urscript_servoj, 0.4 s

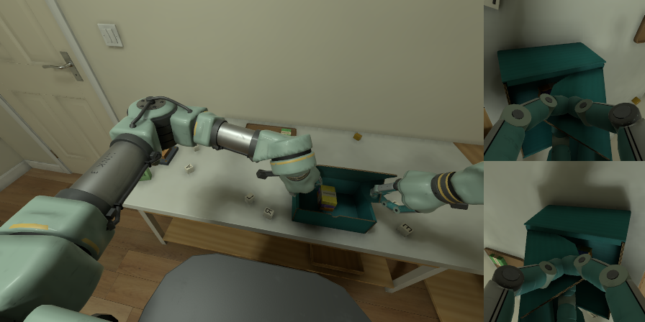R joints 85 73 -89 125 -126 69 71, 481 -294 933, 45 27 -85, -77 59 -23, 0, tips 0 -7 145, 7 0 145, -6 7 147. L joints 88 11 -93 113 -151 93 111, 482 -90 931, 44 -28 -85, 79 57 22, 2, tips 0 10 145, 6 1 144, -7 -9 145. Torso joints 335. Base. Camera 104 13 1373, 70 14 -70, 19 -98 0
servoj([1.4847, 1.2691, -1.5488, 2.1813, -2.1924, 1.2061, 1.2443]) # right
rq_move(255) # right
set_thumb([0.000, -0.007, 0.145]) # right
set_index([0.007, 0.000, 0.145]) # right
set_middle([-0.006, 0.007, 0.147]) # right
servoj([1.5358, 0.1898, -1.6162, 1.9753, -2.6397, 1.6220, 1.9295]) # left
rq_move(252) # left
set_thumb([0.000, 0.010, 0.145]) # left
set_index([0.006, 0.001, 0.144]) # left
set_middle([-0.007, -0.009, 0.145]) # left
set_torso([0.335])
set_base([0.000, 0.000, 0.0000])

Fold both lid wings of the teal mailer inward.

servoj([1.4512, 1.2920, -1.5558, 2.2137, -2.2483, 1.1508, 1.2662]) # right
rq_move(241) # right
set_thumb([0.000, 0.007, 0.137]) # right
set_index([-0.013, -0.007, 0.132]) # right
set_middle([0.013, -0.007, 0.132]) # right
servoj([1.5369, 0.1859, -1.6533, 2.0132, -2.7092, 1.6346, 1.9581]) # left
set_thumb([0.000, -0.002, 0.138]) # left
set_index([-0.013, 0.007, 0.133]) # left
set_middle([0.008, 0.004, 0.133]) # left
set_base([0.000, 0.000, -0.0001])
